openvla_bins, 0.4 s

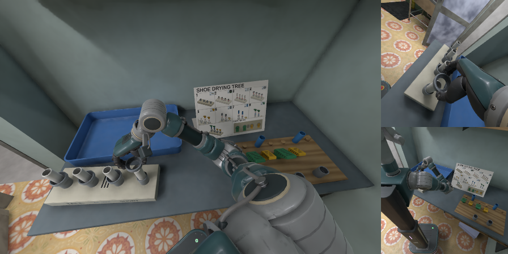R -203 129 488, 0 72 70, -99 10 -11, 51, tips 15 13 124, 24 80 125, 6 80 125, -10 42 56, -22 42 51. Base. Head -37 48. Camera 1476, 0 -67 -75

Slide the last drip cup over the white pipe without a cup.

129 139 136 129 131 126 97 128 128 128 128 128 128 128 128 128 128 128 128 128 128 128 128 128 128 128 128
